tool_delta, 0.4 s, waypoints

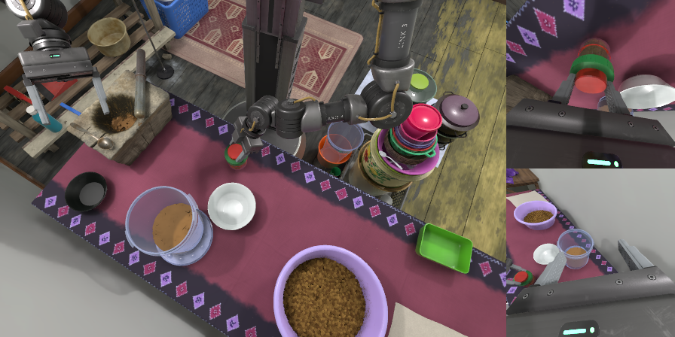R -363 471 297, 26 47 -84, -84 -33 -44, 96. L -57 814 367, -42 90 -15, 34 0 -94, 54. Base. Camera 1614, 0 94 35, 100 0 0

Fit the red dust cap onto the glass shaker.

R500500500 L502500505500500500525 B500500500
